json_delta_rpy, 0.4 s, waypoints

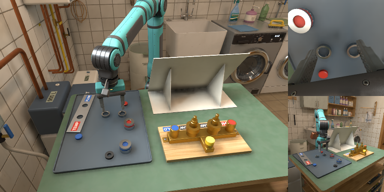R 593 -283 909, 0 0 -100, 11 -99 0, 72. Base. Camera 1201 -222 1392, -81 10 -58, 12 99 0

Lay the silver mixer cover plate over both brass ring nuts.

{"arm": {"position": {"x": -75.8, "y": -152.3, "z": -37.8}, "rotation": {"roll": -0.1, "pitch": 0.1, "yaw": -13.7}}, "base": {"forward": 0.1, "left": -0.2, "turn_left": 0.0}}
